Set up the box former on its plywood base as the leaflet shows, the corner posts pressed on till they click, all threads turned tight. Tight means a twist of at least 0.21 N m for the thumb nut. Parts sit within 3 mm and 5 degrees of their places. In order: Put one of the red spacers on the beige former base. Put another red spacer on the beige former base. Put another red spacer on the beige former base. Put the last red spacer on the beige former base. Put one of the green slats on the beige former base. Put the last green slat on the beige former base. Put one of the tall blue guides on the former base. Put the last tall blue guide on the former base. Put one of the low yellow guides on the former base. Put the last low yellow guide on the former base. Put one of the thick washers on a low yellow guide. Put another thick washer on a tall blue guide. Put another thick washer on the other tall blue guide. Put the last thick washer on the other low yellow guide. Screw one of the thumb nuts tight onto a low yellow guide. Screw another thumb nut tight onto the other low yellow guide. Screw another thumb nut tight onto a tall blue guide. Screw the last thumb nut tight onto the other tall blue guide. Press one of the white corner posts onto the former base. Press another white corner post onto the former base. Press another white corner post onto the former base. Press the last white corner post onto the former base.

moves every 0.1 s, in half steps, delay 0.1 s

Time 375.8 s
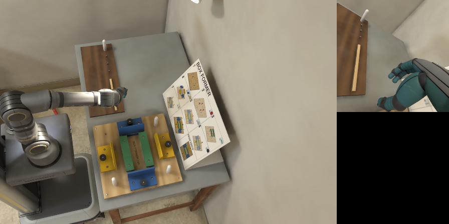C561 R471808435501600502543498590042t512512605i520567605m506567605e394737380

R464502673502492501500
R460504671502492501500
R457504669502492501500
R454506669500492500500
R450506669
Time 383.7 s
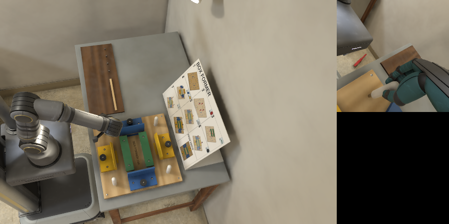C561 R456821404500600500454500589011t512528604i520550605m505552605e401738379

R501512496504500501500
R501514496
R499514497
R499514497502500501500
R501516498
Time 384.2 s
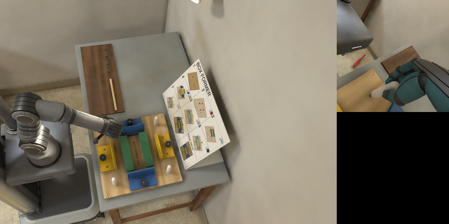C561 R456824403500600502454498589011t512528604i520550605m505552605e403739379

R501518498t502511497i500497499
R500518500
R500514500
hold
hold
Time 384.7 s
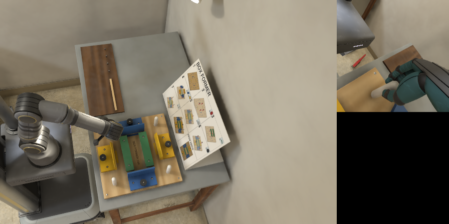C561 R455827403499600502454498589011t513528604i520551605m505552605e404739379

hold
Rt500512496i499495499
Rt500513496i499494499m500492497
R501500498t501516495i498493498m499490496
R501504498t502519493i498491497m499488495
R501508498t502520492m499488494
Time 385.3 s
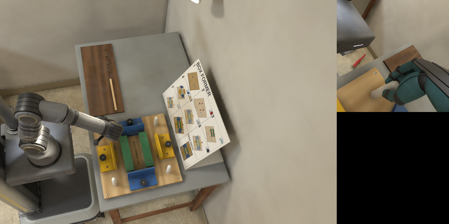C561 R455827403499600502454498589010t513528604i520550605m505552605e405739379

R500514500i498490496m500488494
R500518500t502522491m500487494
R502522501t502524490i498489496m500486494
R503526499t502524489
Rt503525489i498488496m500487495
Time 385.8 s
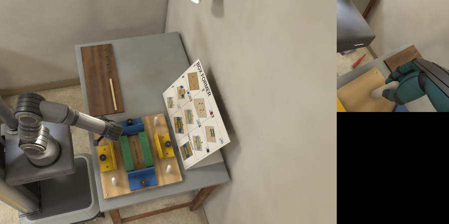C561 R455828403500600503454498589009t513528604i519549605m505551605e405739379

hold
R502522501
R504500501500500500500
hold
hold
R502504501
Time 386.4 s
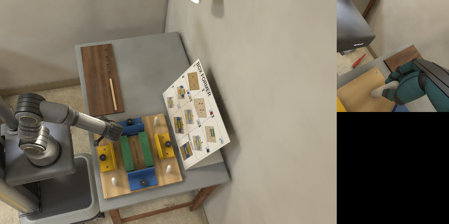C561 R456828403500600503454497589009t513529604i520550605m505551605e405739379

hold
R502504501
R501500498
hold
R501498498
hold
R500496500t502524490i498488495
R500494500t501517494i499492497m500490496
R500492500
Rt502520492i498491496m499489495
Rt502523490i498490496m499488494
Rt502525488i497489495m499487493
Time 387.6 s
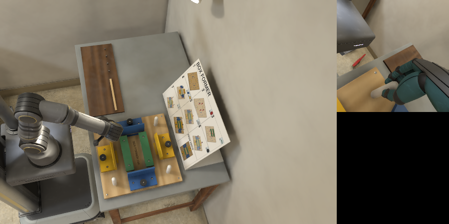C561 R455827403500600503454498589009t514529604i521549605m505551606e404739379

Ri498488495
hold
Ri498488495
Rt502523490i497490496m499488494
R500492500t501510497i498496499m500494498
Rt500499500i500501500m501500500
R501492498t500499500m500501500
Rt500499500i501501500m500502500
R501494498t500499499i500502499m500502499
R501492498t500497499i500504499m500504499
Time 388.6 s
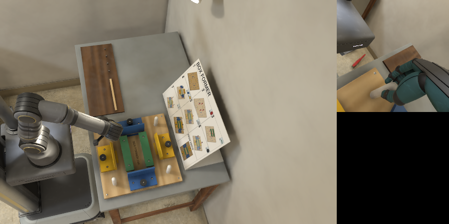C561 R455826403500600503454497589014t514526604i521551605m505554606e404739379

R500472500t500492500i500508500m500507499
R500446500t499493501i499508501m500506500
R508418510m500503500
R516398523
R535406552500494500500
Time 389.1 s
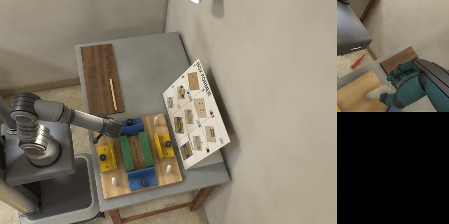C561 R456818404500600503455498589029t513519605i520560605m505560605e400738379

R552430581499488502500
R567458605501480503500
R575478618502476501500
R577486622502474501500
R577488622501474498500
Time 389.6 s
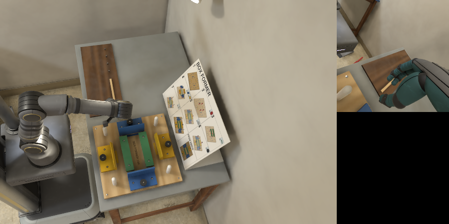C561 R466807420499600502446498584029t513518605i520560606m505560605e412741382

R570490612501478498500
R563492597501480498500
R543494569503486499500
R525498541
hold
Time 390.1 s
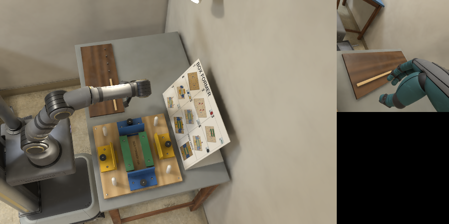C561 R478805438499600502435498576029t513518605i520560606m505560605e426749389

hold
hold
hold
hold
hold
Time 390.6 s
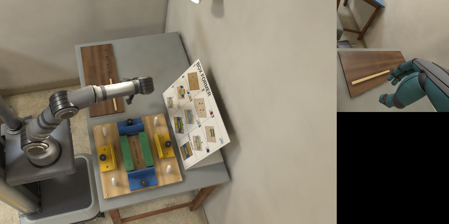C561 R479805440499600503434497575029t513518605i520560606m505560605e428750390

hold
hold
hold
hold
hold
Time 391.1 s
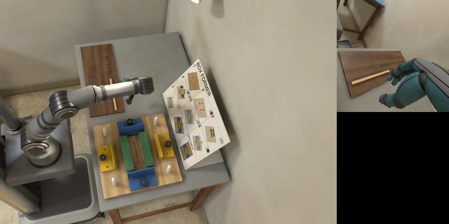C561 R479805440499600503434497575029t513518605i520560606m505560605e428750390

done
